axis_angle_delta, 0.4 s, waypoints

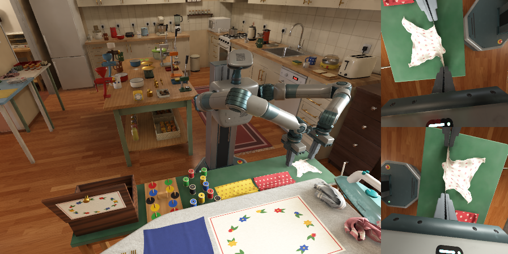R 546 108 817, 1 8 -100, 100 -2 1, 2. L 538 268 817, 0 -8 -100, -100 1 0, 1. Base. Camera 1226 -654 1633, -81 23 -54, 29 96 -3

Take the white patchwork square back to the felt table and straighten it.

right position: -1.6 -0.6 0.0; gripper: 0.4
left position: -1.2 0.7 0.0; rotation: 0.23 0.97 0.12 0.1; gripper: 0.1
base: 0.0 0.0 0.0
